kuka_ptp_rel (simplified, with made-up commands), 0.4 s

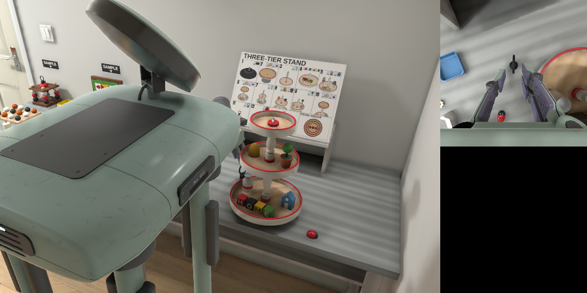R joints -71 94 73 132 91 81 -42, 661 -7 121, 39 -15 -91, -36 -93 0, 31. Torso joints 619. Base. Camera -427 -422 816, 79 36 -49, 42 -91 1

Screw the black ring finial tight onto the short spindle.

PTP_REL {A1 0.74, A2 -0.89, A3 2.14, A4 -0.58, A5 1.70, A6 -0.98, A7 -0.04}
